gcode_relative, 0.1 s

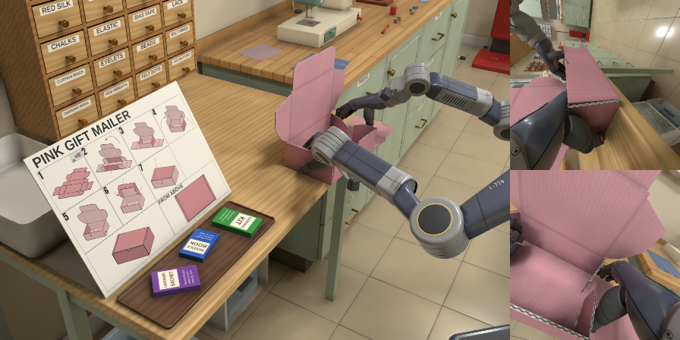R 648 -114 831, 16 17 -97, 98 -13 13, 96, tips 12 -9 124, 18 106 124, 5 105 125, -12 104 122, -28 103 103. L 682 101 820, 69 -7 -72, 9 100 -1, 26, tips 15 -26 124, 21 -66 125, 4 -67 125, -12 -68 121, -27 -70 109. Base. Camera 170 1158 1554, 45 -71 -54, -84 -54 0

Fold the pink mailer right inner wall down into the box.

T1 G91 G1 X1.7 Y14.0 Z-0.5 A-3.5 B2.5 C0.2 S96.0
T1 M100 (thumb) 1.3 -0.4 -0.2
T2 G91 G1 X0.0 Y0.0 Z0.0 A0.0 B0.0 C0.0 S28.3
